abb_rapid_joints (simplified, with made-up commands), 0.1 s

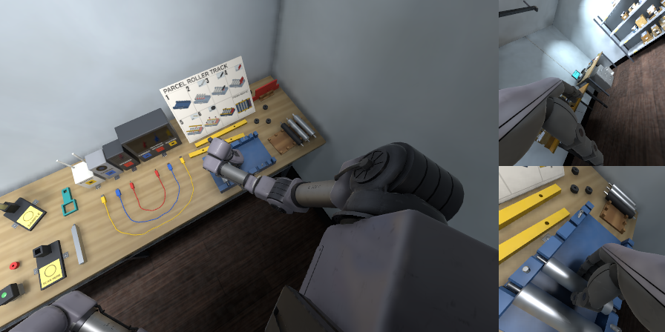R joints 15 0 64 -14 -88 120, 456 -320 43, 15 31 -94, -45 -82 -34, 27, tips 15 25 124, 22 67 126, 5 67 125, -12 43 56, -28 40 50. L joints 20 10 80 -54 -109 75, 436 495 297, -26 37 -89, 11 -91 -41, 96, tips 15 12 123, 26 -105 124, 5 -106 125, -16 -106 122, -40 -102 103. Torso joints 636. Base. Head -60 68. Camera 188 -49 924, 19 -32 -93, -87 -50 0
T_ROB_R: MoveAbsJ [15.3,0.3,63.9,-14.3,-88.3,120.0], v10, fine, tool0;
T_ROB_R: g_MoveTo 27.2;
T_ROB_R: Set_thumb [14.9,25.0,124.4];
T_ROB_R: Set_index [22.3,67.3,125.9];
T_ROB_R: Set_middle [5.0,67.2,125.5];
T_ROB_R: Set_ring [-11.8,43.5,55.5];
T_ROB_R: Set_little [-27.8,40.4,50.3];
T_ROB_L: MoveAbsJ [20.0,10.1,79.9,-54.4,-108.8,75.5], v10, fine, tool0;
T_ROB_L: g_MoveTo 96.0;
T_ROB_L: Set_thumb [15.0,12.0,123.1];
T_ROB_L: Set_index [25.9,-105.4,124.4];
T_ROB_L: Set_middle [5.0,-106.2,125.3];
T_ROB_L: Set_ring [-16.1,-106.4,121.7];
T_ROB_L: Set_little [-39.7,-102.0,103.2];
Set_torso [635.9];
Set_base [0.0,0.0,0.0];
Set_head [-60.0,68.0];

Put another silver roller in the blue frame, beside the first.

T_ROB_R: MoveAbsJ [15.3,0.3,64.0,-14.3,-88.3,120.0], v10, fine, tool0;
T_ROB_R: g_MoveTo 28.6;
T_ROB_R: Set_thumb [14.9,24.5,124.3];
T_ROB_R: Set_index [22.3,68.2,125.8];
T_ROB_R: Set_middle [5.0,68.1,125.5];
T_ROB_R: Set_ring [-11.6,43.5,55.5];
T_ROB_R: Set_little [-27.5,40.0,50.6];
T_ROB_L: Set_thumb [15.0,11.9,123.1];
